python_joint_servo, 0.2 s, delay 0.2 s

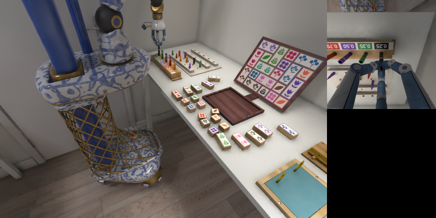R joints -21 26 16 124 -13 31 -14, 367 213 918, 1 1 -100, 49 87 1, 2, tips 0 -9 144, 7 4 144, -9 5 144. Torso joints 578. Base. Camera -57 -796 1312, 31 69 -65, 91 -42 -2
arm.servo_j([-0.370, 0.445, 0.272, 2.173, -0.226, 0.536, -0.252])
arm.gripper.move(0.002)
arm.move_thumb(0.000, -0.009, 0.144)
arm.move_index(0.007, 0.004, 0.144)
arm.move_middle(-0.009, 0.005, 0.144)
torso.move(0.578)
base.move(0.000, 0.000, 0.000)

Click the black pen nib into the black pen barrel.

arm.servo_j([-0.358, 0.419, 0.285, 2.165, -0.209, 0.576, -0.268])
arm.gripper.move(0.035)
arm.move_thumb(0.000, 0.018, 0.125)
arm.move_index(-0.025, -0.015, 0.112)
arm.move_middle(0.025, -0.015, 0.111)
